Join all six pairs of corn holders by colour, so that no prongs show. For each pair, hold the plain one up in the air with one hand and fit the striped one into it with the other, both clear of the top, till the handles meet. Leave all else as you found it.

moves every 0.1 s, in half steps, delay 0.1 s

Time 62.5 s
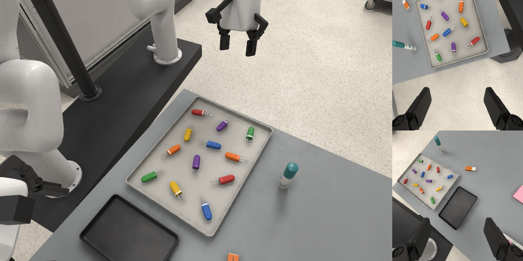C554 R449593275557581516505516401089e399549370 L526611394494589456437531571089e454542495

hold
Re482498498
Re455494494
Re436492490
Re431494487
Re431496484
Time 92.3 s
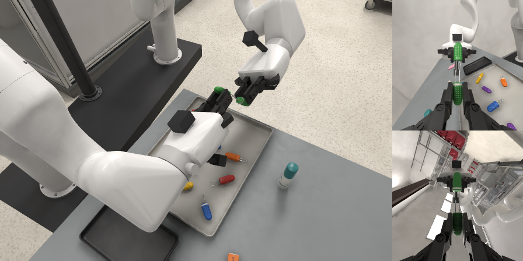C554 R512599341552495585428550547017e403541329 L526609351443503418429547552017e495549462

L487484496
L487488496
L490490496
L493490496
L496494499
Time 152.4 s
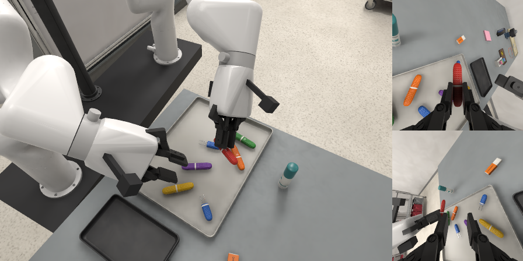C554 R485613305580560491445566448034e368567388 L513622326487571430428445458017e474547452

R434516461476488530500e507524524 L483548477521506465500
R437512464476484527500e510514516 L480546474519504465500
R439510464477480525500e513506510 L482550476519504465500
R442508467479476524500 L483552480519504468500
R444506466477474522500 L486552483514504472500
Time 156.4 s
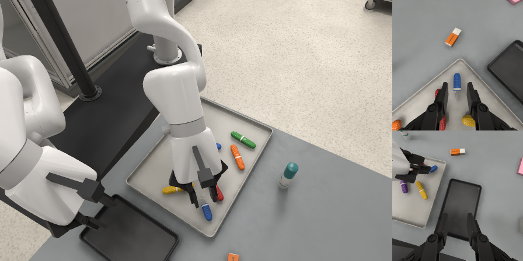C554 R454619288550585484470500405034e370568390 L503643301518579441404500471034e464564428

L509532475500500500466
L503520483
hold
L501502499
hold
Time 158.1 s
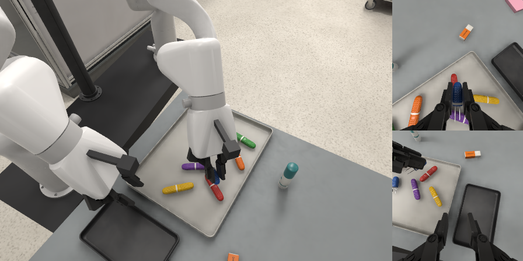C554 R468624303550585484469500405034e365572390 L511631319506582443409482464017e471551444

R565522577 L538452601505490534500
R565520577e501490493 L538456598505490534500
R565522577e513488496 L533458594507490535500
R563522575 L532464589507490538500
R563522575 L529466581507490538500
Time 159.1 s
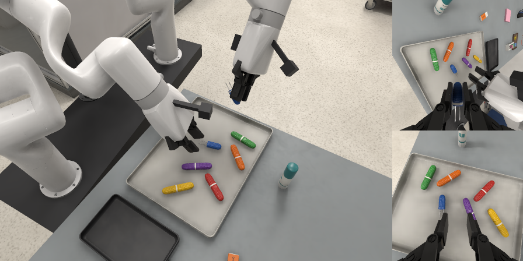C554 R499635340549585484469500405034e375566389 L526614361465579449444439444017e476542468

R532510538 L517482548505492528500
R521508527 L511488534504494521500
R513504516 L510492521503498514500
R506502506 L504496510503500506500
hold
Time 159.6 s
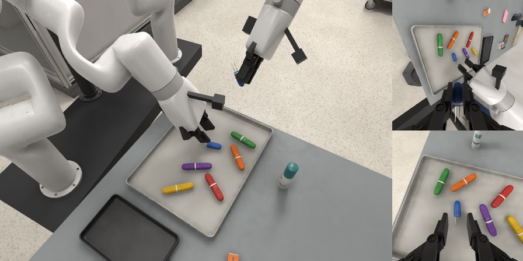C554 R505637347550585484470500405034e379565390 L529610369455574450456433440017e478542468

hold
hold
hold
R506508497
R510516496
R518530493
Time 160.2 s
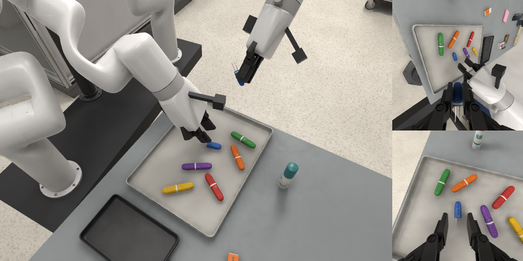C554 R505638346550585484470500405034e379565390 L529610369456575450456434439017e478542469

R524538493e547490499
R527542490
R521536493500500500466
R513524496
R506510500
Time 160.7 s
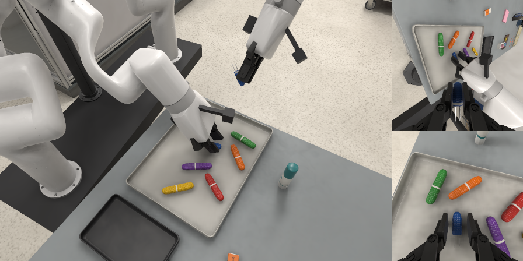C554 R511648344549586484469500405025e391563389 L529611369456575450456434439017e478542469

hold
hold
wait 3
R497492500
R494480500500498497500
R496458501501494496500
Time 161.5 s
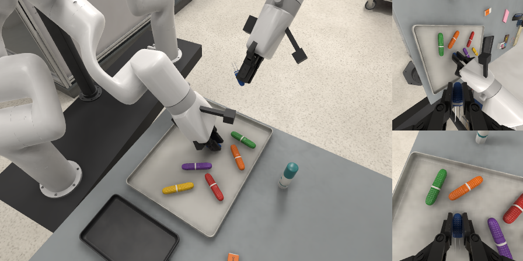C554 R510646344550585484470500405017e390562388 L529610369456575450456434439017e478542469

R497440500503490492500
R501418499507486487500e458480474 L499502496500498503500
R501406499509480483500e454478467 L496502493503496509500
R507394496510474479500e455472457 L493504487504492516500
R510394496510472476500e464470452 L490504484506490523500
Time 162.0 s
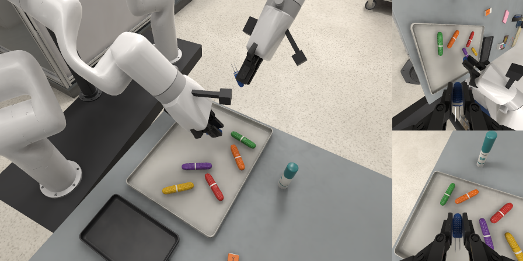C554 R510626344562579497485508401017e379557381 L528611368453573450462432437017e479543467

R514400494513470473500e471470450 L487508479508486531500
R513412496513470473500 L486510474510484535500
R513426496513470473500 L486508472510482535500
R513438496511470475500 L485506470510482535500e514514466
R511452494511470475500 L486508472511482537500
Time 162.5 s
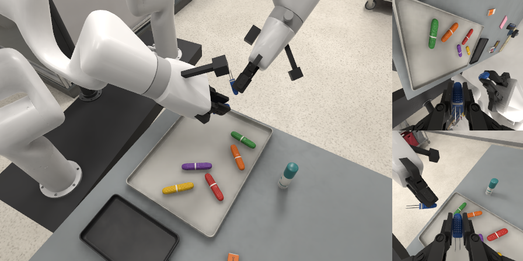C554 R514604343576562522513518403017e374551370 L525613362441562449491432428017e483546459

R511456494511470475500 L485508473511484537500
R511462497513468473500 L485508473510482535500
R511464494512468472500 L485508473510482535500
R510470493513470473500 L483510472511482537500
R513472493513470473500 L486508472508482537500
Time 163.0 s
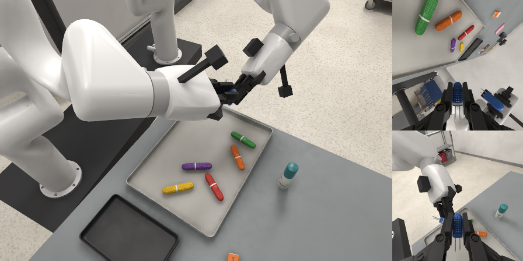C554 R516595341579540547543520412017e378545359 L521615355432547445523442422017e486549453

R513474493511468475500 L487506470510482535500
R511478492511468475500 L486508472510482535500
R511484494511470475500 L483510469511482537500
R510492499511470475500 L482510467510482535500
R507498501511472477500 L483512463510482535500
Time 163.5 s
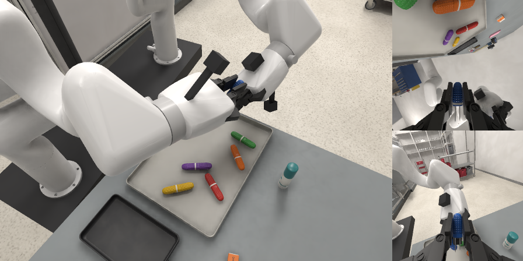C554 R519590340570518570568515428017e389541345 L517617347428531437551461423017e489552449

R504504501510478482500 L482512462510482535500
R500508503509484486500 L480512460511482537500
R499510501504488490500 L480510460510482535500
R496512499 L483506466510482535500
R497510497 L486504472510482535500
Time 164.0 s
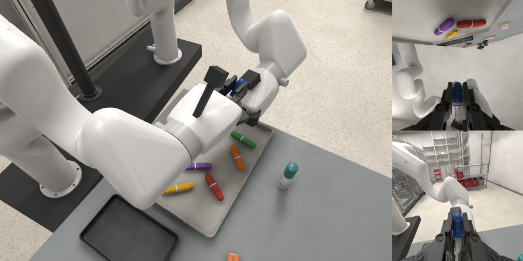C554 R520592340561506579578510439017e397540336 L512620337431515429570487430017e490555445

R497508497 L492496480510482533500
R497506497 L494492486508484528500
L497490494506488523500
R499502499 L500490497504494516500
L504490501
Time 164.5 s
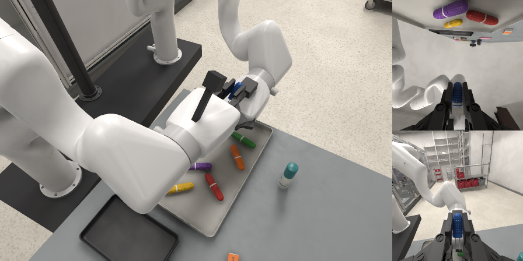C554 R519593340561506579578510439017e397540336 L511618334438505422578509438017e489554446

L504490504501498501500
L503492503
L503494503
L501496501
L501496501
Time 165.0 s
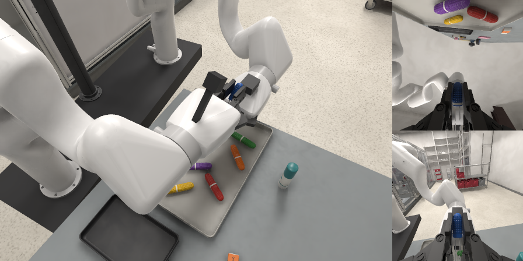C554 R519593340561506579578510439017e397540336 L512616335438505421579510439017e489553447

hold
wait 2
L503496503500500503500
L506492506500498503500
L510486510500496503500
L510480510501496501500
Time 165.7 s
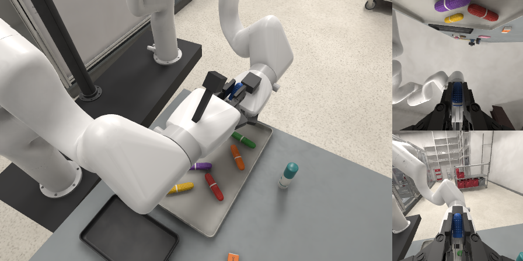C554 R519593340561506579578510439017e397540336 L513615336439505421579511440017e488553448

L511480511501496501500
L510480510
L507488507
L506488506
L503492503
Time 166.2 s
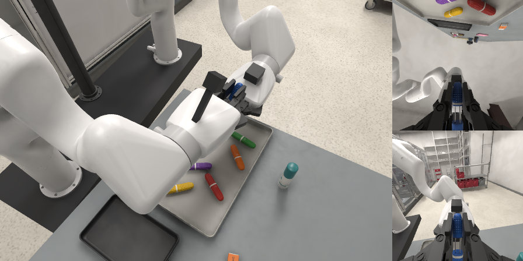C554 R519593340561506579578510439017e397540336 L515611338441505420580512442017e487551451

L503496503
hold
hold
L501498501
L503494503
L507488504
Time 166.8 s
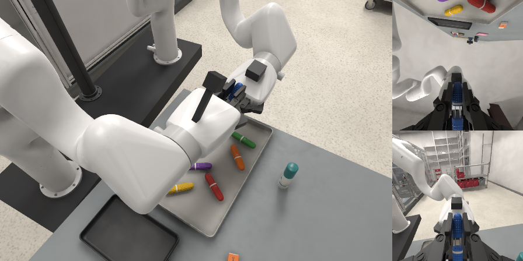C554 R519593340561506579578510439017e397540336 L515609338441505420580512441017e487550452

L508484506499500499500
L511480506497498497500
L513478507
L513480507497498497500
L514478506
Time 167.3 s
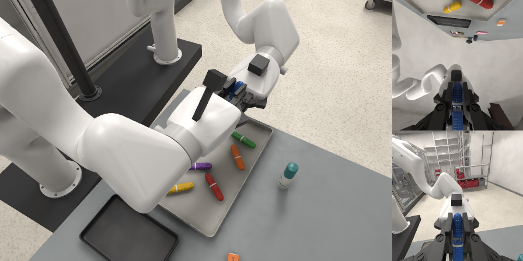C554 R519592340561506579578510439017e397540336 L517607340441505419581511442017e487550453

L516474507496496499500
L517472506496496499500
L517476506494496497500
L514482503
L513482504
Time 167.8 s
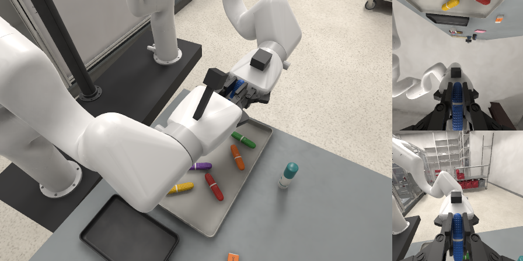C554 R520591340561505579579509439017e397540336 L518604340442505419581509442017e486549454

hold
L508486503497498500500
L507492501499500501500e496500496
L501500499499500504500
L497508497500502506500
L496510499
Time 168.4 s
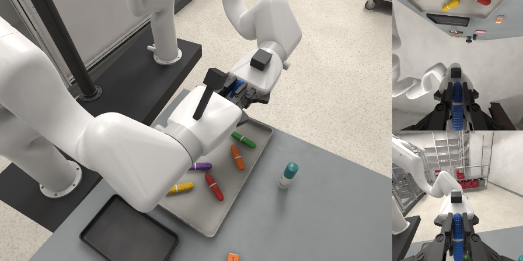C554 R519592340561506579578510439017e397540336 L518605340442505419581510442017e486549453

L496510499501502504500
hold
hold
hold
L500502500500500500517
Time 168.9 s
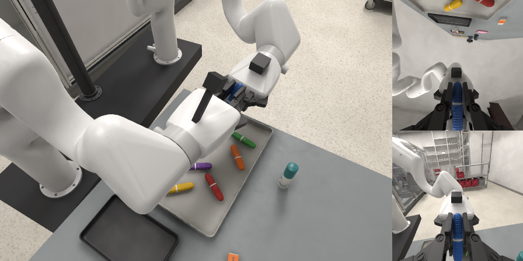C554 R519593340561507579578511438017e397540336 L517606340441504420580512441017e486550452

hold
hold
L497500500
L499500501
R497500497500502503500 L506500509
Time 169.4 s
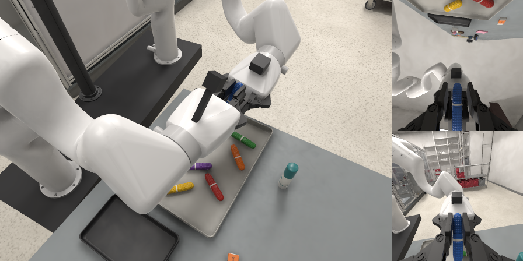C554 R519593340561506579578510439017e397540336 L517606340441504420580512442034e486550452

R496500493497506506500 L513498518
R492502486494514511500 L522500534501502496500
R489504477490520518500 L525498543500506492500
R486506469487526524500 L524500544497510483500
R486508463486528525500 L517504537496514476500
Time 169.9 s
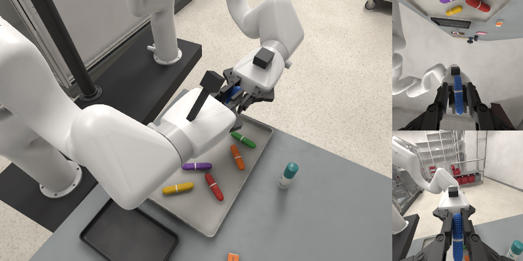C554 R517593337566514574572514432017e393540341 L521606346440506420580510440034e487549454

R483512460487528527500e463510556 L504506527497516469500
R485514459486530528500 L500508520496518465500
R485518459486530528500 L493506516495520463500
R486524457486530528500 L490508515497520463500
R483532457487528527500 L494508517497518463500
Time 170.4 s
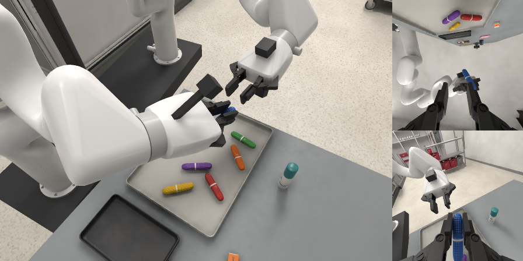C554 R513597326577540550546520414017e383543355 L522608353432522430569485429034e488549455

R482536462484528527500 L496504516496518462500
R483542460484530527500 L494508517496520462500
R485544462486530528500 L494508517497520463500
R483556460486528528500 L496508516496518465500
R482566462486528528500 L493506516495518463500
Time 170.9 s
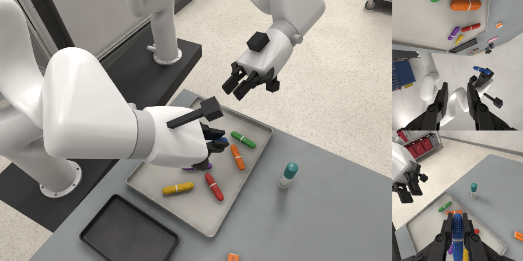C554 R509607316574563525519517403017e382545362 L521610357432542440548463420034e485547458

R482582462486528525500e523502511 L497502517496518462500
R482592462486530525500 L494498517497520463500
R479600462487530527500 L496486516497520463500
R482596465486528525500 L496480516497518463500
R486596472489522523500 L496472516496518462500
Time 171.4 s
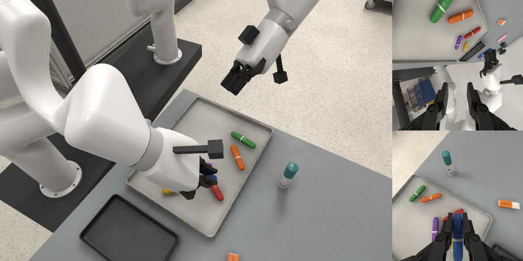C554 R504628306560580501492507401017e390544360 L520609362439560448520448417034e480544463

R490586479491516517500 L494472514497518463500
R493570487494510508500 L497476514497516466500
R496552499497504503500e530492456 L496478513497514472500
R499532501499502501500 L497484508497510480500
R500518500500500500517 L499492504499506487500
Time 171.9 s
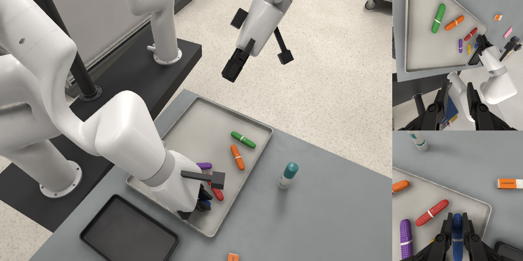C554 R502646302551585490481500402017e399542349 L519603365451574453493443418034e475542470

R500508500500500500500 L497498503500504494500
L499498501
hold
hold
hold
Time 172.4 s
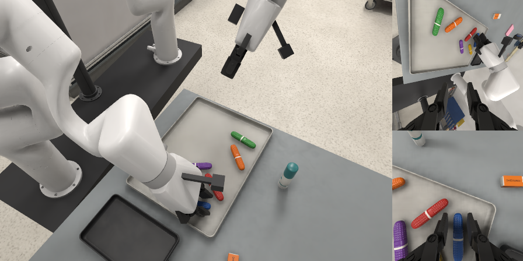C554 R502648302551585490481500402034e399542348 L518602365453575454488443418034e475542471

hold
R499496499 L500500500500502497540
R496492499 L501502499500504492540
R493488501 L500504500499506484540
R489484503 L500508500497510477539
R484476501 L501512501497514472500
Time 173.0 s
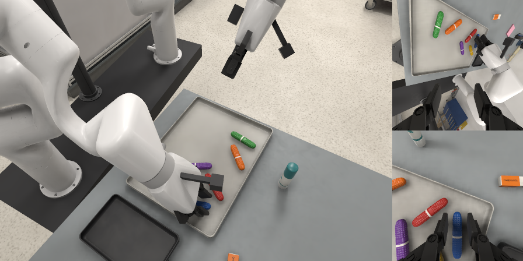C554 R501646302551585490481500402034e397542352 L519603366457578455482444419079e474541472

R482472501500500500540 L501514499497518466500
R479466501500500500540 L501514501495518463500
R476462498500500500540 L503514500495518463500
R472460494501500501540 L501514501496518462500
R472462491501500501526 L501514499496518462500
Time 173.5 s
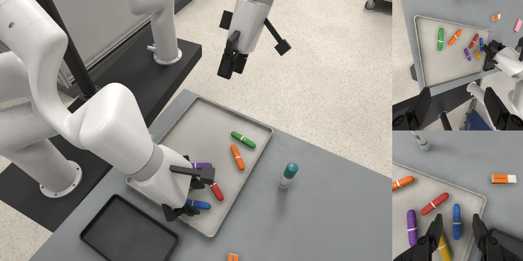C554 R496638302552585490481500402073e389547366 L519606365475587457454450427089e471540477

R470462490 L503512500496518462500
R470464490 L503514500495518463500
R469464488 L500514500496518465500
R472464488e481522532 L501514501497518463500
R472462488e484522532 L503512500496518462500
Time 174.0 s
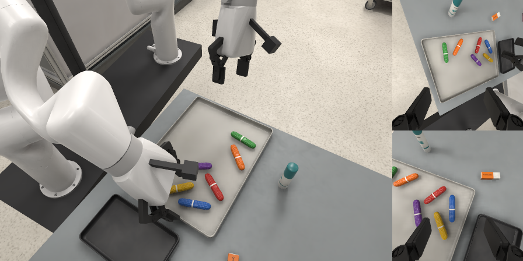C554 R488628300551585490481500402089e382552375 L520609365496590456429466438089e467540483

R472464488 L501514499495518463500
R473466487 L503514500495516463500
R476470490 L501512499495518463500
R482476493 L503510500496516467500
R486482494 L503508500496512473500
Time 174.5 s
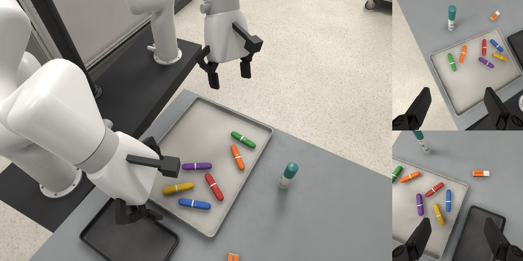C554 R481620297551585490480500402089e379557380 L520613365517585451413490452089e465540487

R490488496 L501506499497508480500
R494490497 L500506500500506489500
hold
L500502500499500499500
hold
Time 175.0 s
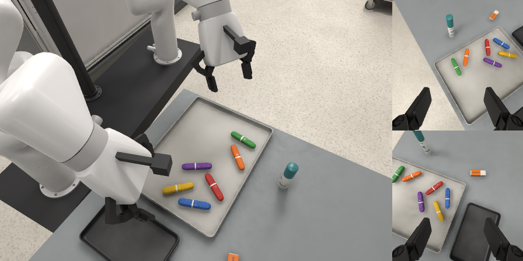C554 R479617296551585490481500402089e378557381 L521614365524582448410500457089e464540487

hold
hold
hold
hold
hold
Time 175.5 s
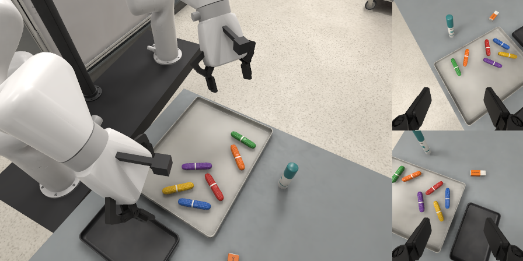C554 R479617296551585490481500402089e378557381 L521614365525582448410500457089e464540487

hold
hold
hold
hold
hold
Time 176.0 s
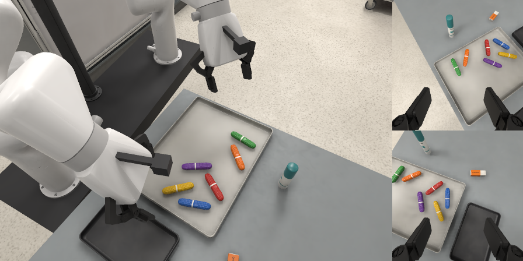C554 R479617296551585490481500402089e378557381 L521614365525582448410500457089e464540487

done
